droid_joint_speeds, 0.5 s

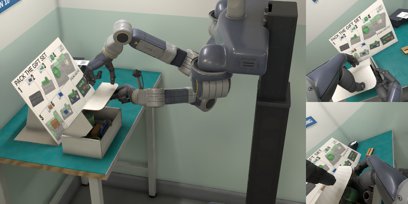R joints -33 19 -23 93 -63 -95 152, 509 -20 135, 93 16 -34, 13 -99 -10, 0, tips 16 38 124, 24 52 125, 7 52 125, -10 43 56, -22 42 51. L joints -67 76 60 96 -65 -90 -14, 509 29 231, -7 -6 -100, -100 -5 7, 60, tips 15 -9 124, 24 -84 125, 6 -84 125, -10 -40 66, -21 -39 60. Torso joints 549. Base. Camera -47 1458 1057, 21 -83 -52, -97 -23 -3

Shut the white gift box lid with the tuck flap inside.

[0.00, 0.00, 0.00, 0.00, 0.00, 0.00, 0.00, 1.00, 0.000, 0.000, 0.000, 0.000, 0.000, 0.000, 0.000, 0.000, 0.000, 0.000, 0.000, 0.000, 0.000, 0.000, 0.000, 0.00, -0.05, -0.01, -0.03, 0.01, 0.00, -0.11, 0.38, 0.000, 0.000, 0.000, 0.000, 0.000, 0.000, 0.000, 0.000, 0.000, 0.000, 0.000, 0.000, 0.000, 0.000, 0.000, 0.000, 0.000, 0.000, 0.000]
